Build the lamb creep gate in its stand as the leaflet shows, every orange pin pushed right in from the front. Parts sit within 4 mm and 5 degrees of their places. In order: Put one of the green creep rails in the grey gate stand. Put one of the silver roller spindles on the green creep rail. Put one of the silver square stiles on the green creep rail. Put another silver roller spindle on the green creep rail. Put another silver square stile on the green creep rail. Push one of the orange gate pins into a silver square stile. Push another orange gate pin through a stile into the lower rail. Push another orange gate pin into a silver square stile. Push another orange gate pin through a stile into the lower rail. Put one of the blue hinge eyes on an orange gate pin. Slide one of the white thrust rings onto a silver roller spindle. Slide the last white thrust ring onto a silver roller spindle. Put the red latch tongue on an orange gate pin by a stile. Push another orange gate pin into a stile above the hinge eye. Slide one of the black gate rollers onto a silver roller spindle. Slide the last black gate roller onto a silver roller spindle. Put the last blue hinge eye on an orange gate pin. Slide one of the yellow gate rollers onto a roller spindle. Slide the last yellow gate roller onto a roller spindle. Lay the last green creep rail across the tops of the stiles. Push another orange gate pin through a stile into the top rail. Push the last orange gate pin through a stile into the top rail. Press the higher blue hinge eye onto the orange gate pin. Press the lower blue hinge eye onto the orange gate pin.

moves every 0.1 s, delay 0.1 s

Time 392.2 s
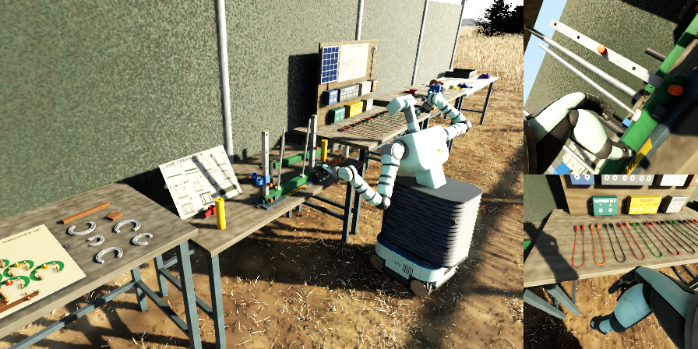C524 R774654826450578462480532593030t513510605i513569606m505536562e855660802 L580695685435569531544568441053t513493605i520428606m505428605e671728658

L512495494489510510500
L512496493489510510500
L512497493489511509500e502495493
L512497493488511508500
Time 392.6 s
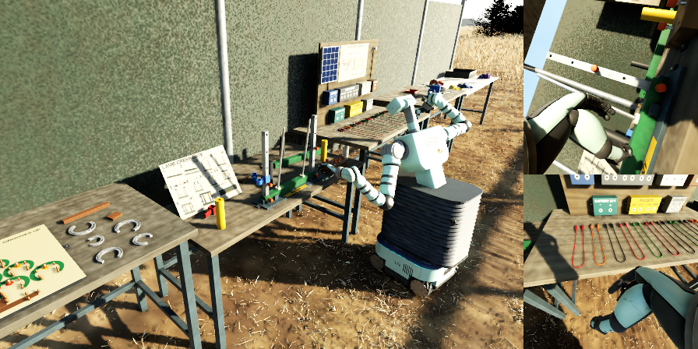C524 R774654826450578462480532593030t513510605i513569606m505536562e855660802 L585694682429564530523562425053t513493605i520428606m505428605e673726654

L512498493488511507500
L512500493488511507500
L512501493489512507500
L513502492489513506500
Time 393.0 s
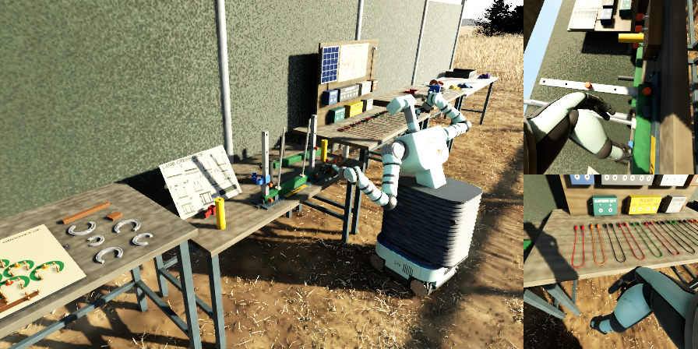C524 R774654826450578462480532593030t513510605i513569606m505536562e855660802 L590694679427560531502548412053t513493605i520428606m505428605e675722649

L513504492489513505500
L513506492489513505500
L513508491489513504500
L513510491489514504500e503491491
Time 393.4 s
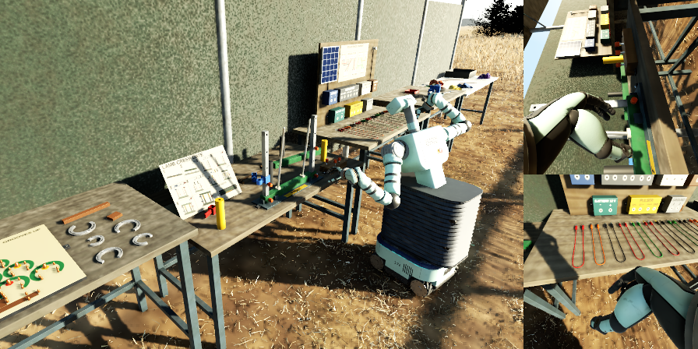C524 R774654826450578462480532593030t513510605i513569606m505536562e855660802 L596696676428560536480532407053t513493605i520428606m505428605e678718644

L513513492490515504500
L511512493492513502500
L508509494494509501500
L505505496496505501500
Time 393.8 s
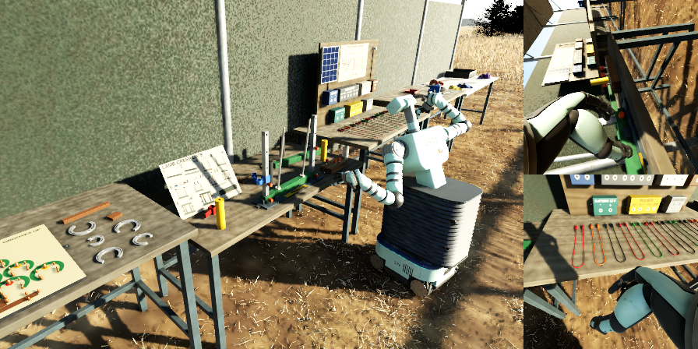C524 R774654826450578462480532593030t513510605i513569606m505536562e855660802 L601702673433561542460518410053t513493605i520428606m505428605e680714640

hold
hold
hold
hold
R501498499 L501497499
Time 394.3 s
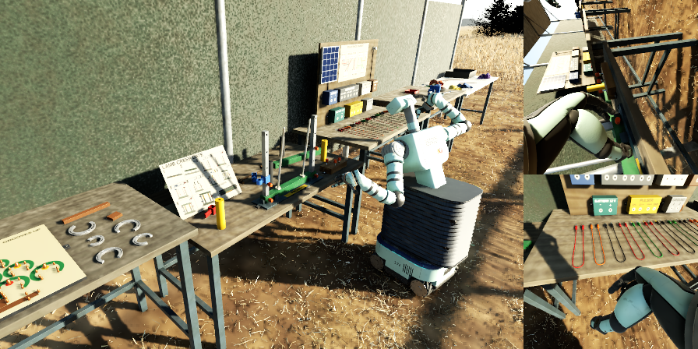C524 R774654826450578462480532593030t513510605i513569606m505536562e855660802 L602703672434562542458515411053t513493605i520428606m505428605e680714640

R501493498e502492497 L501493499e503490494
R502486497501500501500e504482493 L501487499501500500500e506480490
R503480497e506474490 L501481498e507474489
R502476497e505469492 L501477498501500501500e505471489
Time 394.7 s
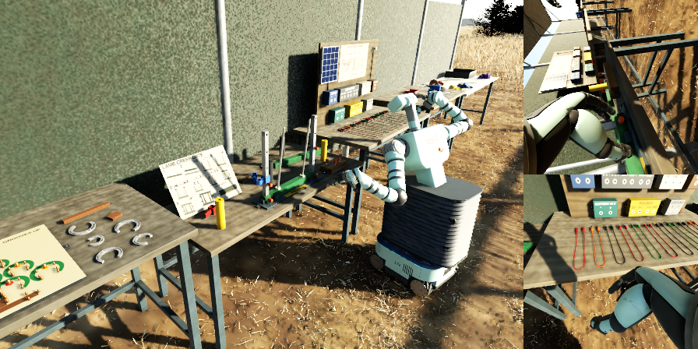C524 R774648825450578463479531593030t513510605i513569606m505536562e857653799 L602698672434561543458516411053t513493605i520428606m505428605e682706636

R501473498e503467495 L501474499e504469488
R500475500e504469495 L501476500e503472490
R500479500e504472494 L500479500e502476493
R500480499e504473495 L500480499e501477494
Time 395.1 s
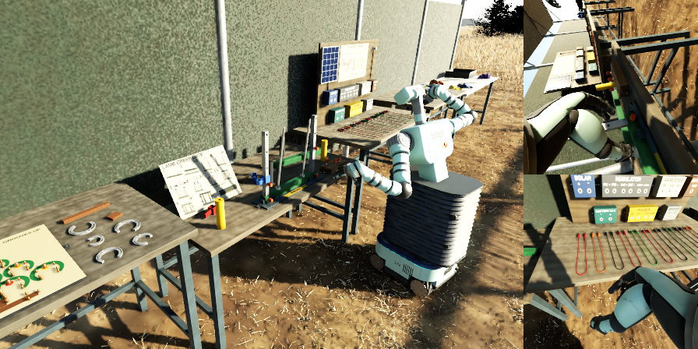C524 R774637825450578463479531593030t513510605i513569606m505536562e859639797 L602687672433561543457516411053t513493605i520428606m505428605e683694632

R501479499e504473495 L501479499e501477494
R501480500e504474495 L501480499e501478495
R501481500e503474495 L501481499e501478495
R500480500e503474496 L500480500e501477494
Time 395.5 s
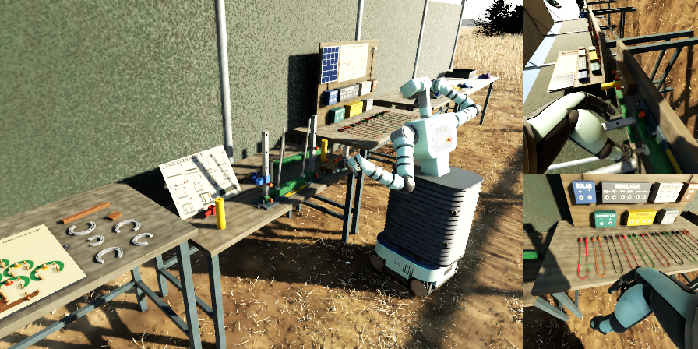C524 R774629825450578462479531593030t513510605i513569606m505536562e860627795 L602678672433561543457516411053t513493605i520428606m505428605e684683629

R500480500e503474496 L500480500e500477494
R500480499e503474496 L501480500e501477494
R500480499e502474496 L501480500e501477494
R501481500e502475497 L500480499e500477494
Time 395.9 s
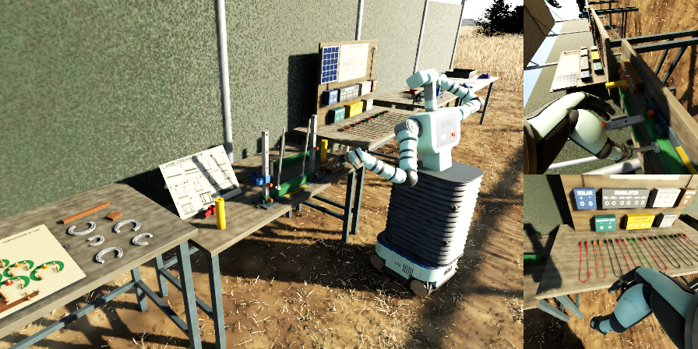C524 R774620825450578463479531593030t513510605i513569606m505536562e861615793 L602670672433561543457516411053t513493605i520428606m505428605e685673626

R500482500e502475497 L500481499e500477494
R500482501e501475497 L501482500499500499500e501477494
R500484501e502476497 L501484500e501478495
R500490500500500499500e502481498 L500489500e502482496
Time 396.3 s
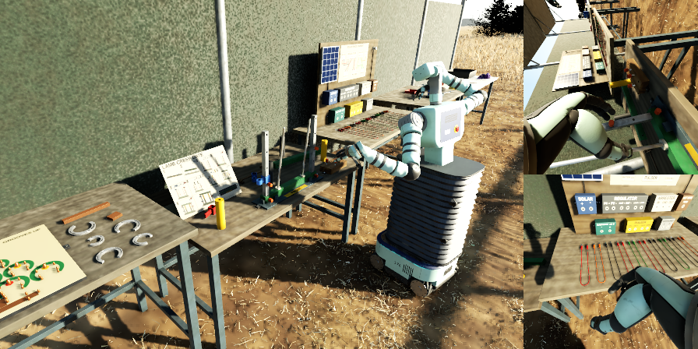C524 R774613826450578462479531593030t513510605i513569606m505536562e862604791 L602662673434562543457516411053t513493605i520428606m505428605e685663624

R500496500e500492500 Le501489496
hold
hold
hold
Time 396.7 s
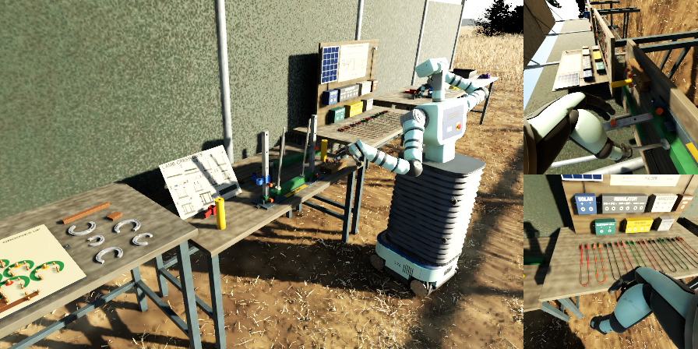C524 R774613826451578462480532593030t513510605i513569606m505536562e862602792 L602662673434562542458516411053t513493605i520428606m505428605e685660623

hold
hold
B499502499
B497505498
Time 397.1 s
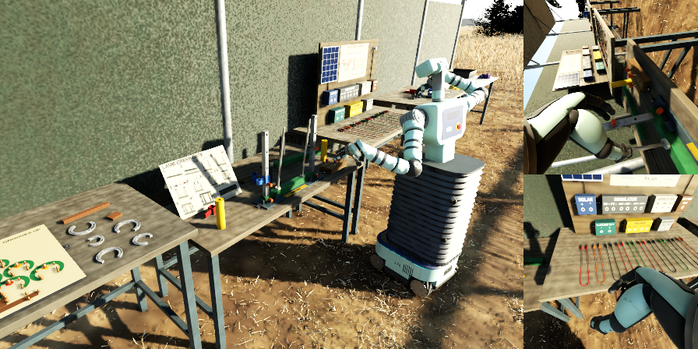C524 R774613826451578462480532593030t513510605i513569606m505536562e862602791 L601662673434562542457516411053t513493605i520428606m505428605e685660622

B495508496
R499497497500500500500 L500499497500500500500 B493512494
B491516491
B489519490
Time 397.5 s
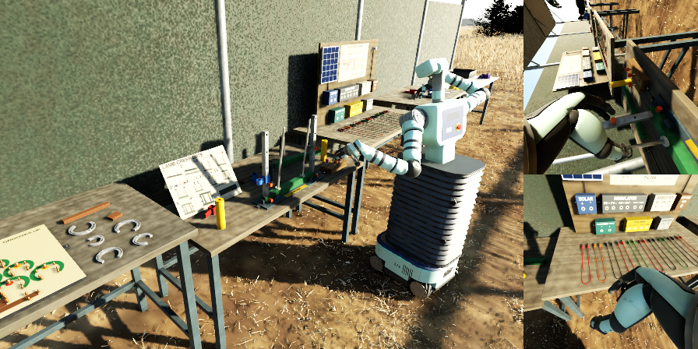C524 R774613820450578463481532593030t513510605i513569606m505536562e861602784 L599661670435562543456515412053t513493605i520428606m505428605e681660618

B487523488
B486526487
B484530485
B482533483
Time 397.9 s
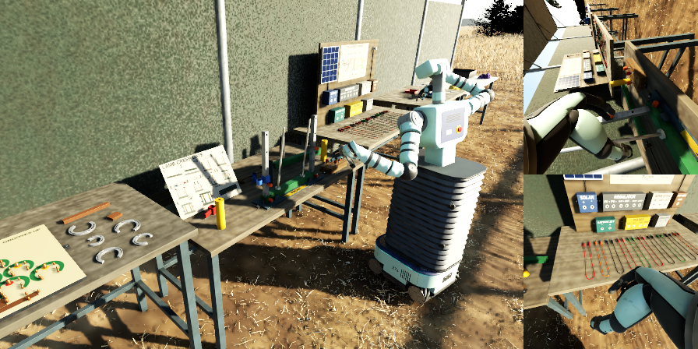C524 R772613808448578465485532594030t513510605i513569606m505536562e858602768 L591662665436562546452515413053t513493605i520428606m505428605e672660610

B480536481
B478539480
B477542479
B476544477
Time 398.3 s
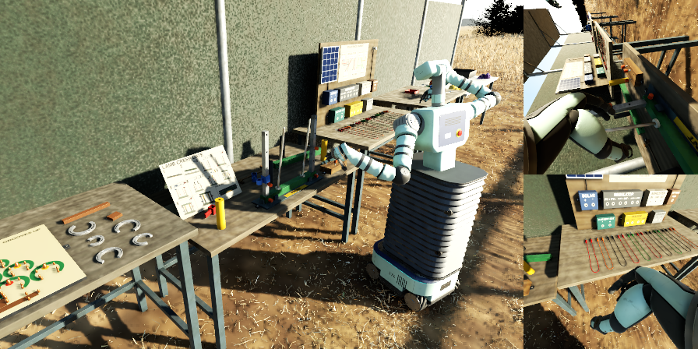C524 R770613789446578468491532594030t513510605i513569606m505536562e853602744 L580661658439562550447515417053t513493605i520428606m505428605e657660598

B474547475
R500498499 B473550474
B472552474
B470554473
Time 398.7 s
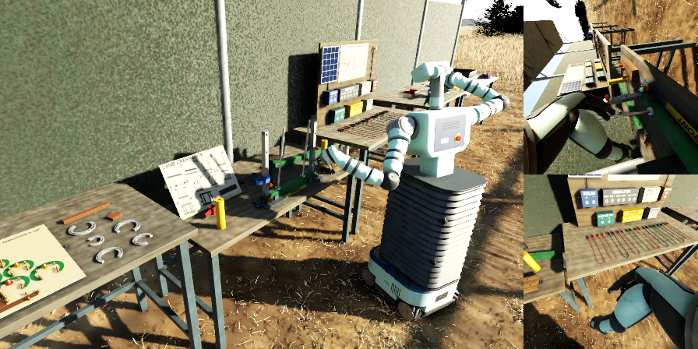C524 R765613766444578473499532595030t513510605i513569606m505536562e844602714 L566662650444562555441515421053t513493605i520428606m505428605e637660584

B469557471
B469559470
B468559469
B467560469
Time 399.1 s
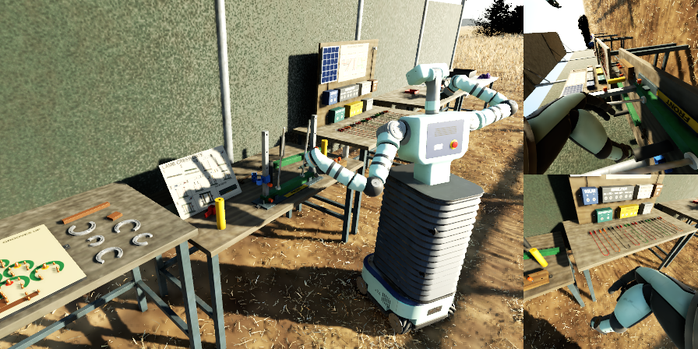C524 R757612739442578478507532595030t513510605i513569606m505536562e831602680 L547662642449562560433515427053t513493605i520428606m505428605e613660570

B467562468
B467563468
B466564467
B465565467
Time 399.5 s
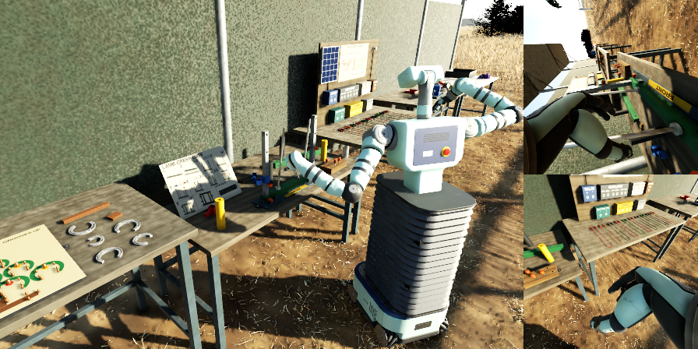C524 R745613711440578484517532593030t513510605i513569606m505536562e813602645 L527662636455562564426515434053t513493605i520428606m505428605e585660557

B465565467
B465565467
B465565467
B466564467
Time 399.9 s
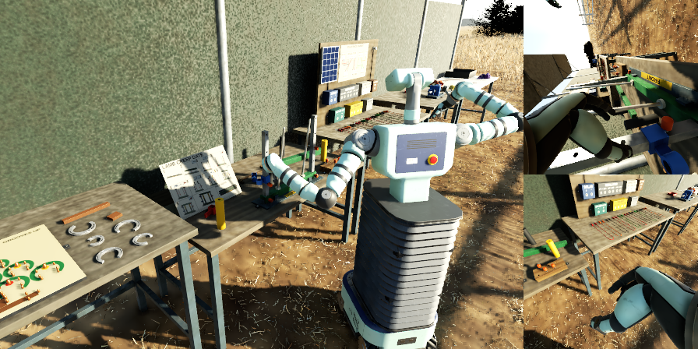C524 R730612683438578491526532591030t513510605i513569606m505536562e791602611 L505662631462562569420515442053t513493605i520428606m505428605e555660547

B466564467
B466564468
B466562468
B467561469
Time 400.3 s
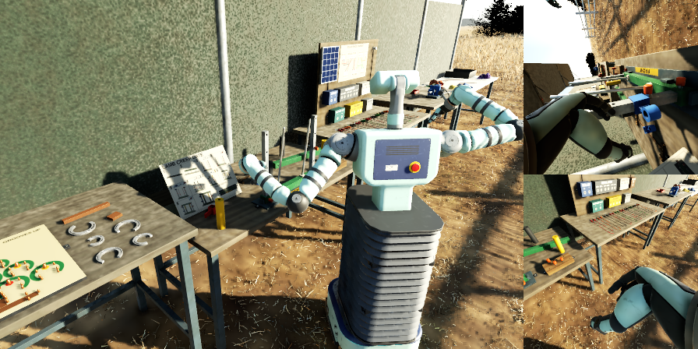C524 R713612658438578497536532588030t513510605i513569606m505536562e766602580 L484662629469562572415516450053t513493605i520428606m505428605e525660540

B468560469
B469558470
B470556471
B471555472
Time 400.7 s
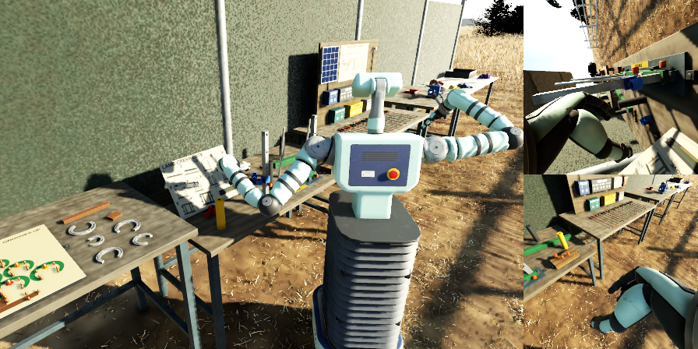C524 R695612636438578503544532584030t513510605i513569606m505536562e740602553 L464662629476562575410516459053t513493605i520428606m505428605e496660537

B471553473
B472550474
B474548476
B476545477
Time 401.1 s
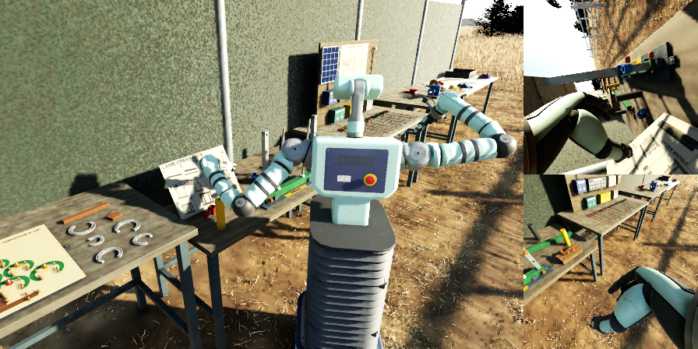C524 R677612618438578508550532580030t513510605i513569606m505536562e716602532 L447662630482562577407516466053t513493605i520428606m505428605e471660536

B477542478
B478540479
B480537481
B481533483
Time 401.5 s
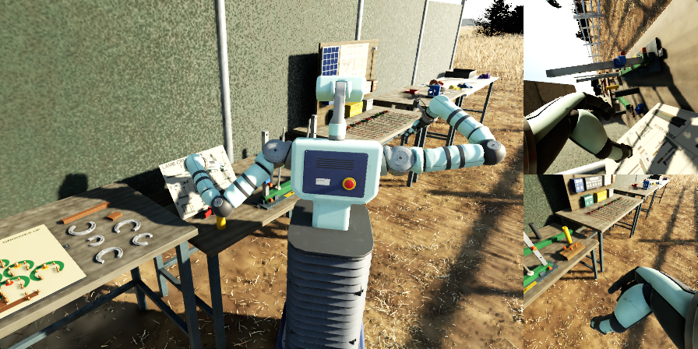C524 R662612606439578512556532577030t513510605i513569606m505536562e696602517 L433662632488562578405516472053t513493605i520428606m505428605e452660537

B483530485
B485527486
B487524488
B489520490
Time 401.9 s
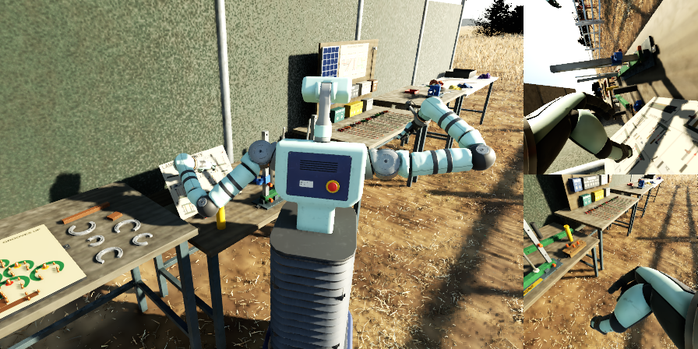C524 R652612598440578514559532574030t513510605i513569606m505536562e681602508 L424662634491562578404516476053t513493605i520428606m505428605e438660538

B491516491
B493513493
B494510495
B496506497
